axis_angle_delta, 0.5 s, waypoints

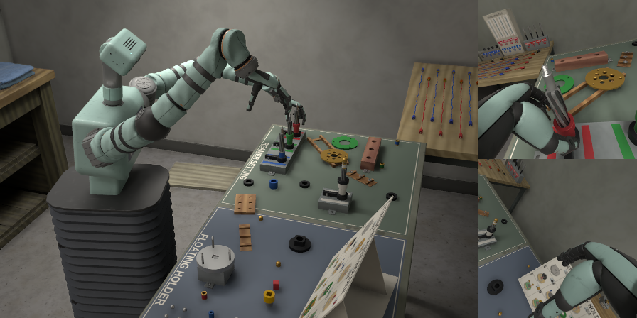R 579 -330 1366, 0 0 -100, 100 0 0, 81, tips 13 -10 103, 18 89 104, 3 90 105. L 656 390 981, 10 -49 -87, -98 -21 0, 29, tips 12 -11 105, 13 -68 105, 5 -37 61. Base. Camera 648 -1645 1952, -10 87 -49, 99 10 -3

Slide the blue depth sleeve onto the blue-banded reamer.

right rotation: 0.92 0.38 0.00 0.1; thumb: 0.0 0.0 0.0; index: 0.0 0.0 0.0; middle: 0.0 0.0 0.0
left position: -0.1 -0.5 11.2; gripper: 2.9; thumb: 0.0 0.0 0.0; index: 0.0 0.0 0.0; middle: 0.0 0.0 0.1
base: 0.0 0.0 0.0
